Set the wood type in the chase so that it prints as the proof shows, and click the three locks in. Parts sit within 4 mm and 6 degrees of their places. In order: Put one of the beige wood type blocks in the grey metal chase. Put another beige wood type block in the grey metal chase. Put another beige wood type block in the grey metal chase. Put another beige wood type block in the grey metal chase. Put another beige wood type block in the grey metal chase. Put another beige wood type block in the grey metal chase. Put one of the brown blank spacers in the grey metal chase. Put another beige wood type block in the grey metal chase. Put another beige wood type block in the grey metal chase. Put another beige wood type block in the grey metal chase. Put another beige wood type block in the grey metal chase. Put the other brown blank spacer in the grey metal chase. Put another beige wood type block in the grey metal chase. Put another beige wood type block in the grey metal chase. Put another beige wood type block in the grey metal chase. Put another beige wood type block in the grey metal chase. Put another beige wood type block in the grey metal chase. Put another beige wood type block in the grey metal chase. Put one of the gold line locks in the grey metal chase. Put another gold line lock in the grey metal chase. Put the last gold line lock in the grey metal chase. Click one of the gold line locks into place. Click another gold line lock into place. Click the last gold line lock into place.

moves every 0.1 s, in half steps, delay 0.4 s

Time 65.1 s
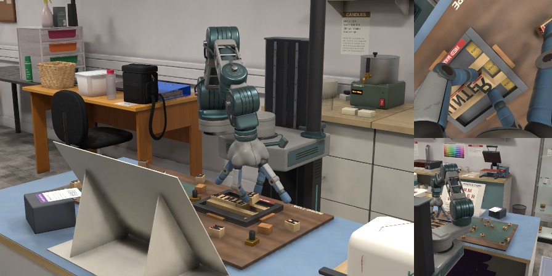C514 R528628610510599509433513427029t500476657i616500645m500524657r381500643e510531668

R498512502
R498508502
R496504500500500502500
R496502500498500504500
R500502502492500506500
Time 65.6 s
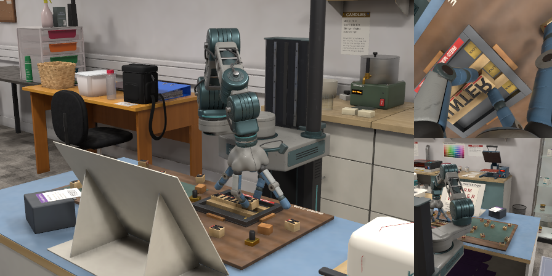C514 R528633611509599508433512427029t500476657i616500645m500524657r381500643e510532667

R502504506488500510500
R502506506488500512500
R500508506488500512500
R498506506492500508500
R498504506
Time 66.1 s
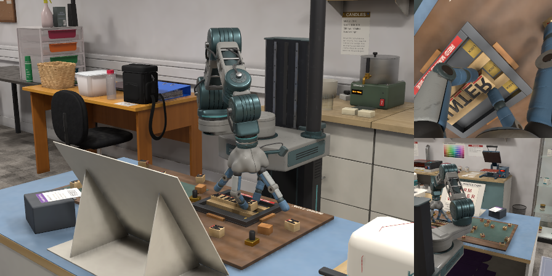C514 R527634611505600503433506426029t500476657i616500645m500524657r381500643e512531669

hold
hold
R500502500t500501500
Rt500501500m500499500
Rt500499500m500501500
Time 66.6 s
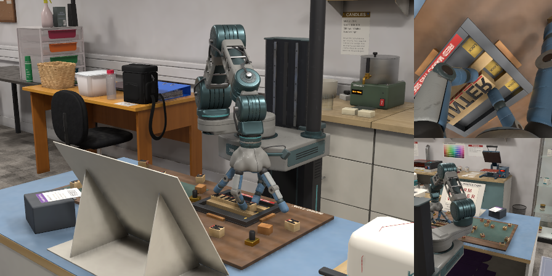C514 R527635612499600498432498426029t500476657i616500645m500524657r381500643e514530672

R500500500t500496500m500503500
R500498500m500503500
R500492500
R500484500i502500498r499500499
R500478498500502500500t500498500i505500496m500502500r497500497
R502470488500514500500t500498500i506500495r496500496
R507464474500532500500t500498500i505500495r496500496
